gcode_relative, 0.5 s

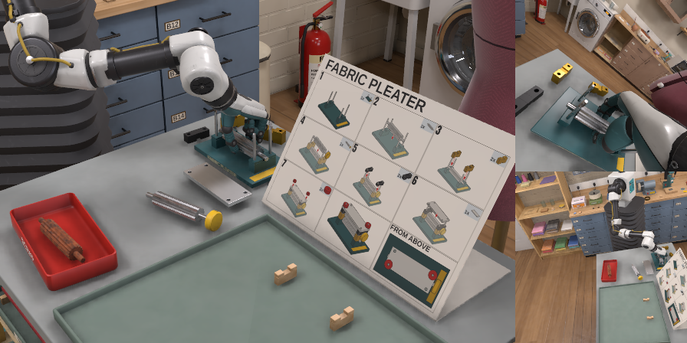R 482 -374 40, 0 0 -100, 82 57 0, 23, tips 15 27 124, 24 66 125, 7 66 125, -10 43 56, -22 42 51. Base. Camera 434 -1702 786, 5 85 -52, 100 -6 0

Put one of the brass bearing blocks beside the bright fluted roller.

G91 G1 X0.6 Y-0.1 Z62.0 A-0.2 B0.1 C0.3 S42.2
M100 (thumb) -0.3 -10.1 0.2
M100 (index) 0.1 8.3 0.2
M100 (middle) 0.0 9.0 0.3
M100 (ring) 0.3 -3.0 6.0
M100 (little) 0.7 -3.2 6.7
